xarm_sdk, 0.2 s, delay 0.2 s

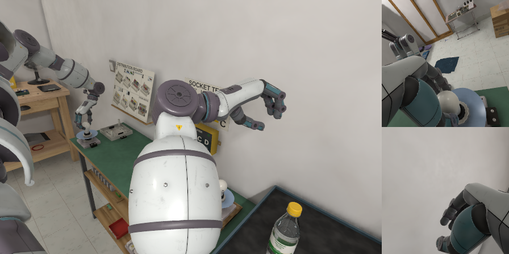R 649 -431 562, 72 -25 -65, 61 -23 76, 25, tips 21 35 153, 30 80 155, 6 81 155. L 456 700 132, 0 0 -100, 86 51 0, 46, tips 26 -26 153, 34 -93 155, 7 -91 155. Base. Camera 190 -689 772, 57 69 -45, 78 -62 4
right.set_servo_cartesian([649.5, -431.2, 561.5, 130.7, -0.5, 70.2])
right.set_gripper_position(177)
right.move_thumb(21.5, 35.5, 153.4)
right.move_index(29.7, 80.4, 154.9)
right.move_middle(5.9, 80.9, 154.8)
left.set_servo_cartesian([455.7, 700.0, 132.0, -179.8, 0.0, 120.8])
left.set_gripper_position(326)
left.move_thumb(26.4, -25.7, 153.0)
left.move_index(34.2, -93.0, 154.6)
left.move_middle(7.1, -90.5, 154.7)
base.move(0.0, 0.0, 0.0)

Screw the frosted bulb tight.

right.set_servo_cartesian([649.4, -430.5, 561.8, 130.7, -0.5, 70.2])
right.set_gripper_position(182)
right.move_thumb(21.6, 34.6, 153.9)
right.move_index(29.7, 80.6, 154.9)
right.move_middle(5.9, 80.5, 155.1)
left.set_servo_cartesian([454.6, 702.0, 132.3, -179.8, 0.0, 119.5])
left.set_gripper_position(353)
left.move_thumb(26.0, -23.9, 153.2)
left.move_index(34.3, -94.8, 154.7)
left.move_middle(7.9, -92.3, 154.9)
base.move(0.0, 0.1, 0.0)
